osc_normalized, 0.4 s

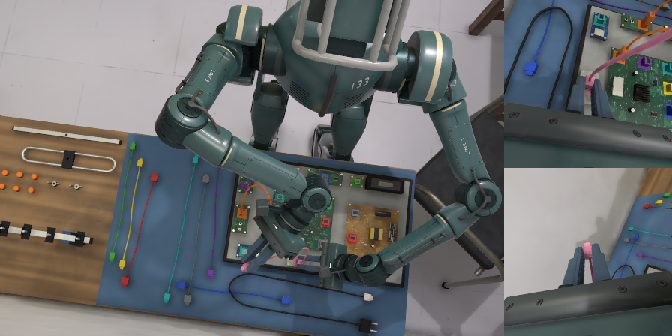R 539 -119 326, 72 -52 -46, -69 -58 -43, 13. L 511 19 61, 0 -71 -71, -100 0 0, 11. Base. Camera 565 -121 1420, -21 -2 -98, -15 99 1

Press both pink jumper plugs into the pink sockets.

[0.000, 0.000, 0.000, 0.000, 0.000, 0.000, 1.00, 0.003, 0.004, -0.066, 0.000, 0.000, 0.000, 1.00, 0.000, 0.000, 0.000]
